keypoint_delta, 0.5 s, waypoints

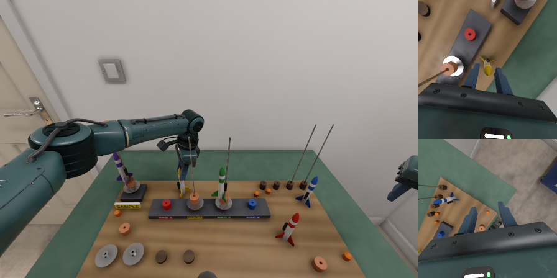R 465 345 234, 18 97 18, 71 0 -70, 47. L -101 454 433, -23 97 -9, -33 1 94, 34. Base. Head 0 35. Camera 577, 0 57 82, 100 0 0

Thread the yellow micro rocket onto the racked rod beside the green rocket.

R500500500503500497497500503 L499510500500499501500499501 B500500500
